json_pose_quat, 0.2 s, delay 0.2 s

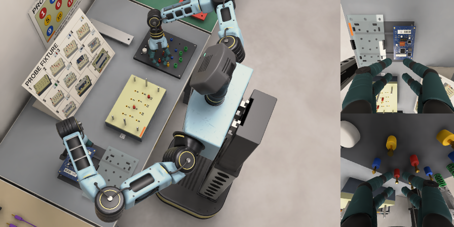R 370 -254 28, -32 39 -86, -77 -63 0, 18, tips 19 -17 131, 19 17 131, -19 17 131, -19 -17 130. L 461 299 179, 0 0 -100, 100 -2 0, 22, tips 19 19 131, 19 -19 131, -19 -19 131, -19 19 131. Base. Camera 11 568 1672, 12 -34 -93, -91 -42 4
{"right": {"position": [0.370, -0.254, 0.028], "rotation": [0.110, -0.873, 0.413, 0.236], "gripper": 0.018, "thumb": [0.019, -0.017, 0.131], "index": [0.019, 0.017, 0.131], "middle": [-0.019, 0.017, 0.131], "ring": [-0.019, -0.017, 0.130]}, "left": {"position": [0.461, 0.299, 0.179], "rotation": [0.000, -0.713, -0.701, -0.001], "gripper": 0.022, "thumb": [0.019, 0.019, 0.131], "index": [0.019, -0.019, 0.131], "middle": [-0.019, -0.019, 0.131], "ring": [-0.019, 0.019, 0.131]}, "base": [0.000, 0.000, 0.000]}

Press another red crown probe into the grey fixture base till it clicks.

{"right": {"gripper": 0.005, "thumb": [0.019, -0.010, 0.131], "index": [0.019, 0.010, 0.131], "middle": [-0.019, 0.008, 0.131], "ring": [-0.019, -0.011, 0.131]}, "left": {"thumb": [0.019, 0.019, 0.132]}}
